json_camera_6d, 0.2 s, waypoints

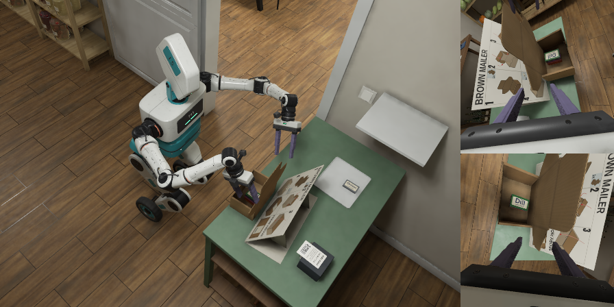R 78 191 1657, 31 69 66, 78 21 -59, 80. L 260 2 1837, -8 97 24, -78 -21 59, 70. Base. Camera 1666, 7 -60 -80
{"right": {"position": [0.078, 0.191, 1.657], "rotation": [0.546, -0.696, 0.467, 0.777, 0.212, -0.592], "gripper": 0.080}, "left": {"position": [0.260, 0.002, 1.837], "rotation": [-0.624, 0.140, -0.768, -0.777, -0.208, 0.594], "gripper": 0.070}, "base": [0.000, 0.000, 0.000]}

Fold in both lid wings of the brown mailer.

{"right": {"position": [0.085, 0.219, 1.687], "rotation": [0.555, -0.694, 0.460, 0.804, 0.305, -0.511], "gripper": 0.080}, "left": {"position": [0.253, 0.040, 1.846], "rotation": [-0.573, 0.156, -0.805, -0.804, -0.298, 0.514], "gripper": 0.070}, "base": [0.001, 0.000, -0.001]}
